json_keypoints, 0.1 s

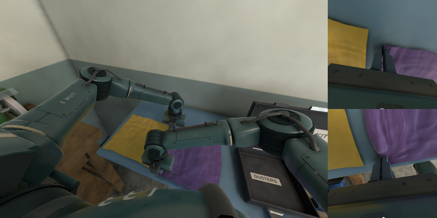R 289 114 13, 1 -3 -100, 1 -100 3, 2. L 506 116 14, 0 -4 -100, 2 -100 4, 6. Base. Head 20 41. Camera 107 29 531, 71 26 -66, 35 -94 0
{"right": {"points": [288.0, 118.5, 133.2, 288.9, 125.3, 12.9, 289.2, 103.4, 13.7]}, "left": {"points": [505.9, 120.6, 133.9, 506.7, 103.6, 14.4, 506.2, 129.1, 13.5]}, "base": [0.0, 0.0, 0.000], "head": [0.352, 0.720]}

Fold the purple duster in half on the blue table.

{"right": {"points": [288.5, 117.7, 127.8, 289.0, 123.9, 7.6, 289.3, 104.0, 8.2]}, "left": {"points": [506.3, 120.3, 130.9, 506.7, 106.1, 11.4, 506.3, 126.3, 10.7]}, "base": [0.0, -0.2, 0.000], "head": [0.350, 0.720]}
